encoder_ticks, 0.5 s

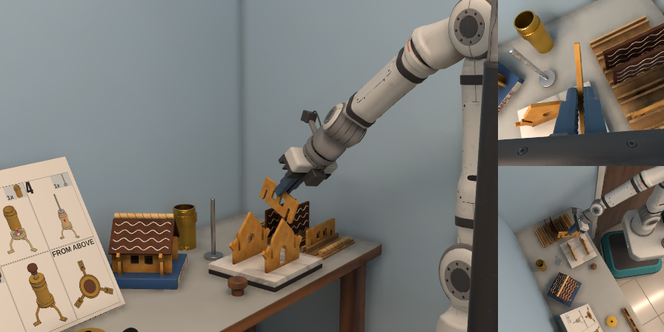R joints -4 -2 131 46 10 142, 546 65 157, 69 18 -71, 7 -98 -18, 6. Torso joints 362. Camera -738 961 568, 82 -52 -22, -53 -85 -1
1999,2020,3535,2570,2163,3662,6,362

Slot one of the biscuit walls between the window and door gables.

1963,2032,3457,2219,2359,3863,7,362
